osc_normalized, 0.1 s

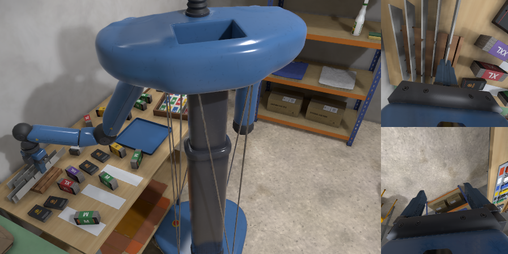R 396 -330 142, 30 -11 -95, 78 60 18, 94. L 91 717 71, 0 1 -100, -50 -86 -1, 2. Base. Camera -924 184 1040, 76 -12 -63, -18 -98 -3

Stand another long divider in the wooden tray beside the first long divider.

[0.000, 0.000, 0.000, 0.000, 0.000, 0.000, -1.00, 0.096, -0.096, 0.039, 0.047, -0.006, -0.079, 1.00, 0.000, 0.000, 0.000]
